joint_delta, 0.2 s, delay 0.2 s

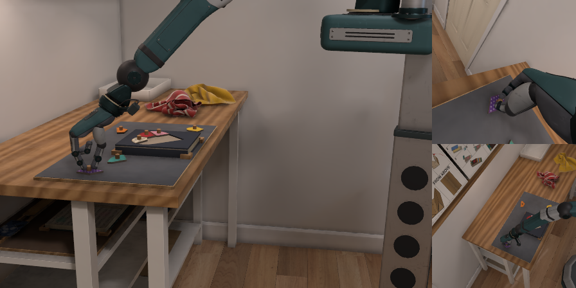R joints -40 86 50 7 0, 610 474 831, 0 0 -100, 77 64 0, 1, tips 15 35 124, 16 58 125, 7 44 70. Torso joints 803. Camera -166 1413 1207, 41 -87 -26, -90 -43 1

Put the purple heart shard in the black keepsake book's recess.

R504458555487497499t501504499i500497499m500500498
